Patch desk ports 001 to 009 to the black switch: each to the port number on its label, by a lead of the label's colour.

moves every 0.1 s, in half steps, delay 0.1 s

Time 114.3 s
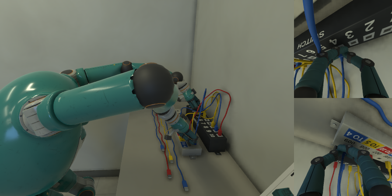C519 R551604404563576514455521587000t500492644i512495641m488514647e505522332 L578594469561579489541480589000t500506643i512504641m488484648e471539492

R501520499 L504538502
R500516500
R500510500 L501526501
R499504501 L500520500
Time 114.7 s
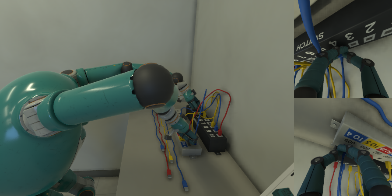C519 R551603404563577514455521587000t500493643i512495641m488514647e505522332 L578595469561579489541481589000t500505642i512504641m488484648e471540492

R499500501 L500514500
R499496501 L500508500
L500502500
L499500499
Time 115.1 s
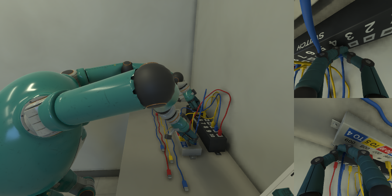C519 R551603404562578513455521587000t500493643i512495641m488515647e505521331 L578595469560580490541481589000t500505643i512504641m488484648e471539493

L499498499
hold
Lt500475484i500511493m500532484
Lt500479488i500507496m500527487
Rt500522487i500491494m500476489 Lt500482490i500505497m500525489
Rt500508496i500497498m500491497 L500500500t500489494i500499500m500519492
Rt500499500i500501500m500501500 Lt500502499i500488503m500507496
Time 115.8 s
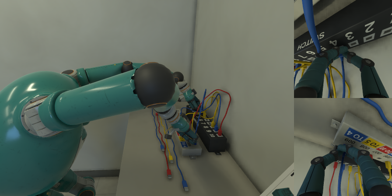C519 R551603404562578513455521587000t500492643i512495641m488515647e505521331 L578595469559580490541481589000t500506643i512503642m488484648e471538492

Rt500498500i500502500m500502500 Lt500511502i500481505m500500498
Rt500498500i500503500m500503500 Lt500512502i500482504m500499498
Rt500497499i500504500m500504499 Lt500511503i500488503m500498499
Rt500495500i500514503m500504499 Lt500505501i500493501m500499499
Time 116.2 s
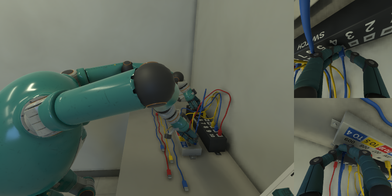C519 R551603404562578513455521587002t500489644i512498641m488518647e505521331 L578594469559580490541481589016t500518645i512487645m488483647e471538492

Rt500494501i500516504m500501499 Lt500501500i500494501
Rt500495502i500514504m500498500 Li500494502
Ri500509503 Lt500499500i500494502
Rt500498501 Li500494502
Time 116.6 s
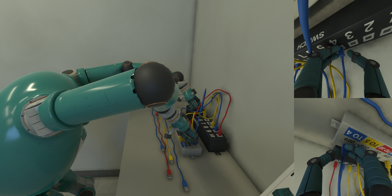C519 R551603404562578513455521587016t500483645i512513645m488519647e505521331 L578594469559580490541481589018t500519645i512485645m488482646e471538492

Ri500503501 Li500493502
Lm500501500
Li500493502
Li500493503m500502500
R494494500 L496500498i500492503
R486482497497498503500 L489490500
R470460495493492507500e482466489 L479474503501500501500
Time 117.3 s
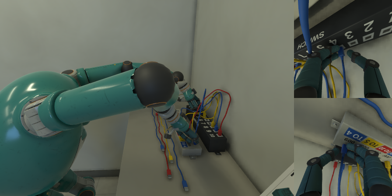C519 R550602404562578513455521587018t500482645i512517646m488518647e505521331 L577594469559580490541481589019t500518646i512483647m488482647e471538493

R458446493487488512500 L467456506501502501500
R455448496481484515500 L456438508503504503500i500500499
R458460501478482518500 L449428510505504506500i500502499m500499500
R469480507477480519500 L443420509507506507500i500504499
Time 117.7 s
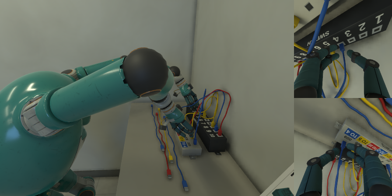C519 R542593403555583511446525580018t500482645i512517646m488518647e501513329 L571585470558581490542480588021t500518646i512477648m488483646e466529499

R477498513475478520500 L440416509507508507500i500504499
R481506515475478520500 L440416512507508507500i500504499e458442525
R481508515475480520500 L440422515508508509500e458446520
R481508515475480520500 L445446524511510512500
